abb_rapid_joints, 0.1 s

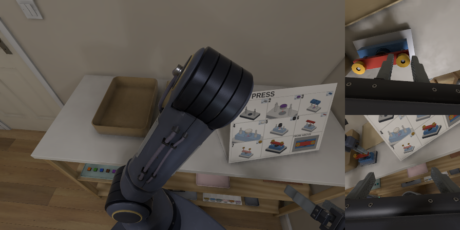R joints 7 -29 2 140 33 43 131, 306 -150 255, 52 56 -64, 42 -82 -38, 110. L joints -51 43 -77 116 31 49 146, 387 266 91, -1 0 -100, 10 -99 0, 34. Torso joints 497. Base. Head 38 51. Camera 31 47 686, 50 39 -78, 62 -79 0
T_ROB_R: MoveAbsJ [7.4,-28.7,1.7,139.6,33.5,42.6,131.3], vmax, fine, tool0;
T_ROB_R: g_MoveTo 110.0;
T_ROB_L: MoveAbsJ [-50.7,43.3,-77.2,116.1,31.3,48.9,146.4], vmax, fine, tool0;
T_ROB_L: g_MoveTo 33.9;
Set_torso [497.1];
Set_base [0.0,0.0,0.0];
Set_head [38.1,50.8];

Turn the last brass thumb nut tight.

T_ROB_L: MoveAbsJ [-50.7,43.3,-77.1,116.1,31.4,48.8,146.5], vmax, fine, tool0;
T_ROB_L: g_MoveTo 19.1;
Set_head [37.9,50.8];
